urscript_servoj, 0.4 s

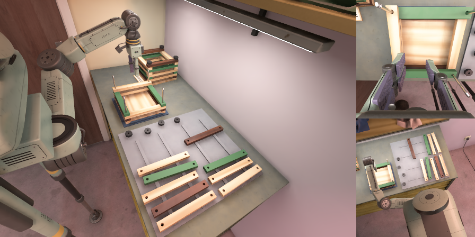R joints -88 113 71 81 -110 -111 1, 600 361 221, 0 1 -100, -1 -100 -1, 38. Torso joints 618. Base. Camera 357 -448 674, 41 59 -69, 87 -49 10
servoj([-1.5431, 1.9653, 1.2361, 1.4077, -1.9255, -1.9370, 0.0092])
rq_move(175)
set_torso([0.618])
set_base([0.000, 0.000, 0.0000])

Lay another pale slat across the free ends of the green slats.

servoj([-1.5522, 1.9651, 1.1328, 1.6756, -2.0368, -1.9276, -0.2910])
set_base([0.000, 0.000, 0.0001])
